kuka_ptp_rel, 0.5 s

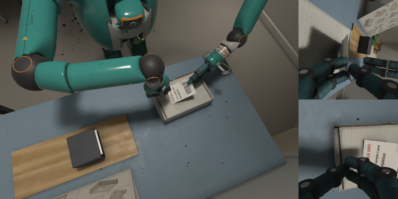R joints 89 44 -68 98 93 -80 -16, 454 -23 150, -1 23 -97, 4 97 23, 0, tips 0 -7 145, 12 3 146, -12 3 146. L joints 107 73 -128 108 -145 -29 44, 464 121 148, 21 -87 -45, 9 -44 90, 0, tips 0 9 146, 12 -9 146, -12 -7 146. Torso joints 479. Base. Camera 644 -191 742, -29 19 -94, 44 90 4

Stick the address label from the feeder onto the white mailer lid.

R: PTP_REL {A1 0.84, A2 -12.64, A3 -2.22, A4 -13.70, A5 -3.48, A6 1.91, A7 -1.69}
L: PTP_REL {A1 -1.25, A2 -1.63, A3 -2.29, A4 -2.64, A5 -1.60, A6 -0.32, A7 -0.15}
L: SET_index({index_x 0.0, index_y 5.5, index_z -0.5})
